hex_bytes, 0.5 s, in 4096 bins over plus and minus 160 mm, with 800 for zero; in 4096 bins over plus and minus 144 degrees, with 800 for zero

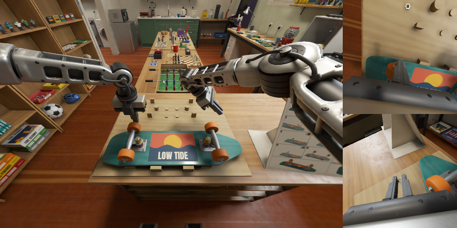R 222 360 381, 73 64 -23, -31 0 -95, 12. L -154 370 331, 0 100 0, 100 0 0, 0. Base. Head 0 45. Camera 472, 0 71 71, 100 0 0

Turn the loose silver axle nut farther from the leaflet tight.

800800800800800800FFD7FF71F7DA800800800FFF800800800800800
